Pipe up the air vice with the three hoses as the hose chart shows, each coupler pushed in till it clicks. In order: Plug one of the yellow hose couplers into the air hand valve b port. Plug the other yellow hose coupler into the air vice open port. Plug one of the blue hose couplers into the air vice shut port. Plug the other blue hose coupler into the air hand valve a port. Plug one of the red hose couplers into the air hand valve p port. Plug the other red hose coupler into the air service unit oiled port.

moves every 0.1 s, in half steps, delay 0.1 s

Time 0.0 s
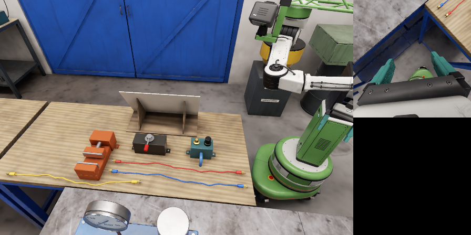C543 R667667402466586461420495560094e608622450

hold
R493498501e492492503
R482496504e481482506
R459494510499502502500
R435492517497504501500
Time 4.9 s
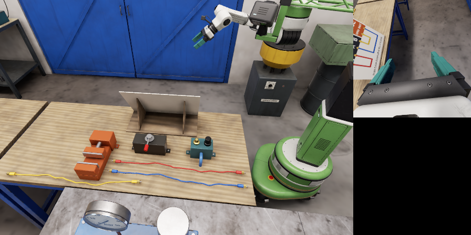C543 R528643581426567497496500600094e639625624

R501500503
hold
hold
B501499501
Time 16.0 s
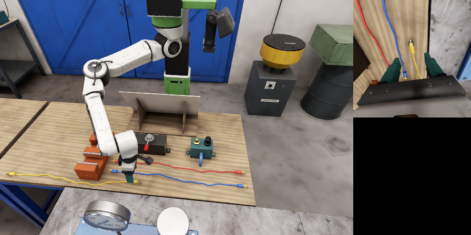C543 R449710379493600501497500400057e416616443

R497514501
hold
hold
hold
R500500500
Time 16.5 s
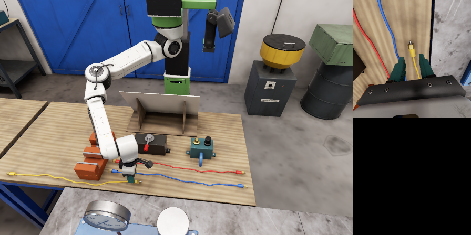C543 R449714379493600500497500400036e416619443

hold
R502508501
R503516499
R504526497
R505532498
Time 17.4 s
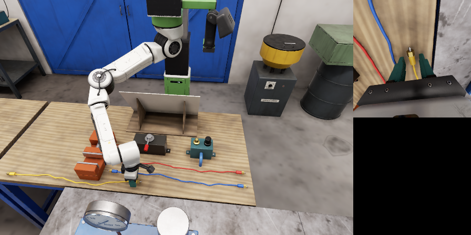C543 R450723378493600501497501400036e419624441

hold
R500502500
hold
hold
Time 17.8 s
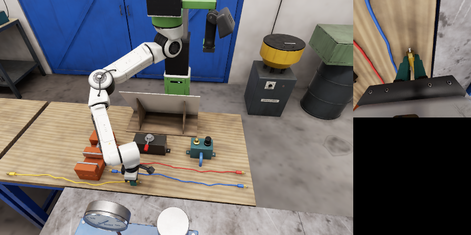C543 R450724378493600500497500400014e419625441

hold
hold
R501502503500500500500
hold
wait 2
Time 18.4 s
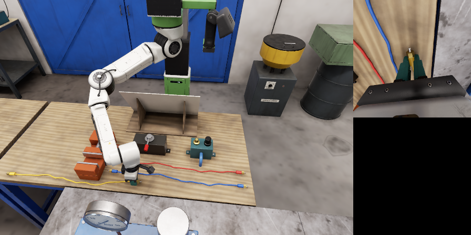C543 R450724378493600500497500400014e419625441

R499498502
R499484502e500484500
R500464500e500466500
R501450498e500452500
R500448500e498450499
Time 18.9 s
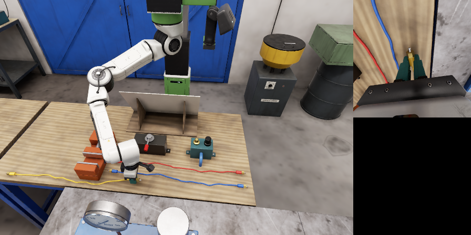C543 R450719378493600500497500400014e419622441

R500450500e497452501
R500460500e500460500
R500474500e503472499
R500492500
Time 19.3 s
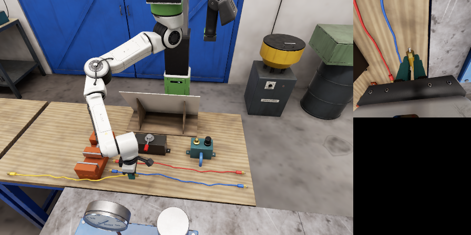C543 R450710378493600500497500400014e419612441

hold
hold
hold
hold
R495490502500504500500
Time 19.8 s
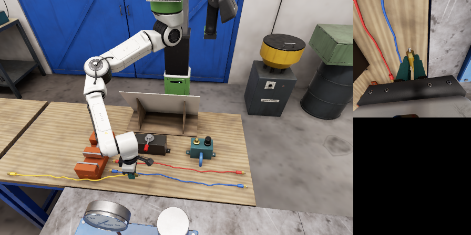C543 R450710378493600500497500400014e419611441

R487478504498508499500
R474458507499516497500
R463442510499522497500
R452426511500528496500
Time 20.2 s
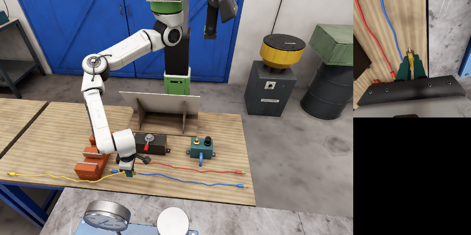C543 R447705379494600500491500400014e416608443

R444416514498532495500
R441412515498536495500
R441412515498536495500
R441410515498536495500
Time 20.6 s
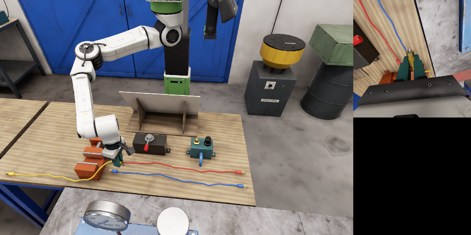C543 R436688382497600500468499405014e409598453

R441410515498536495500
R443412516498534495500
R445418519498534495500
R456432534497534496500
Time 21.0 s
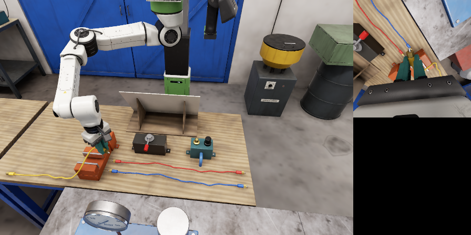C543 R423669385501600498445499417014e404588463

R470448550496532495500
R484468571494532495500
R498484587495530493500
R508498598493528492500
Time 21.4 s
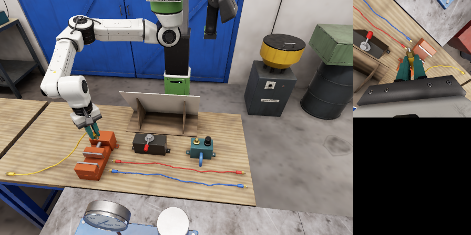C543 R416658393503600495428499431014e399580478

R514504601492528494500
R516510600494528495500
R521516596496530494500
R529532584500530496500
